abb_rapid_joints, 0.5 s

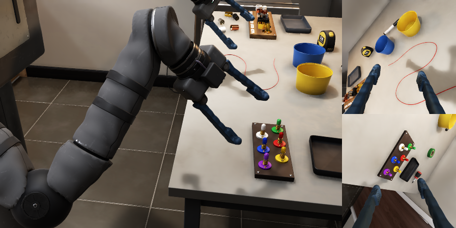R joints 47 11 -36 110 63 -121 128, 630 -33 136, 66 23 -71, 40 69 60, 90. L joints 61 76 -61 121 67 -88 -148, 584 456 135, 69 27 -67, -38 -65 -65, 90. Camera 624 -707 547, -18 83 -53, 98 22 1
T_ROB_R: MoveAbsJ [46.7,11.2,-36.2,110.5,63.3,-120.8,127.8], vmax, fine, tool0;
T_ROB_R: g_MoveTo 89.7;
T_ROB_L: MoveAbsJ [61.0,76.4,-60.6,120.9,66.9,-87.9,-147.7], vmax, fine, tool0;
T_ROB_L: g_MoveTo 89.6;

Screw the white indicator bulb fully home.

Stop;
